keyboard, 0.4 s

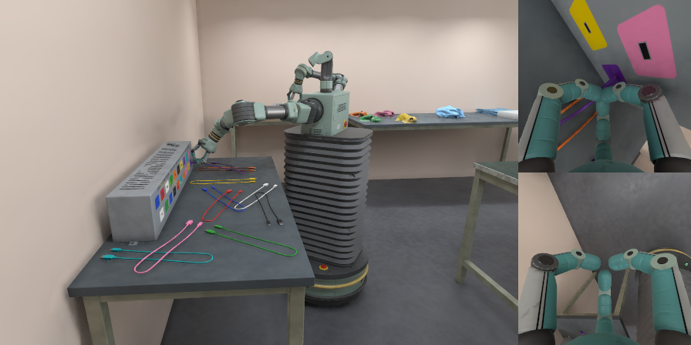R 229 217 2318, -23 93 29, 58 37 -73, 13, tips 0 -14 133, 12 7 133, -12 7 133. L -332 438 1593, -62 78 -6, -78 -63 -6, 0, tips 0 1 131, 7 -6 132, -7 -7 132. Base. Camera 487, 0 30 95, 100 2 0

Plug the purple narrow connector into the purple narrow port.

L> d8 f1 z17 thumb 0 33 18 index 31 -17 25 middle -31 -19 26
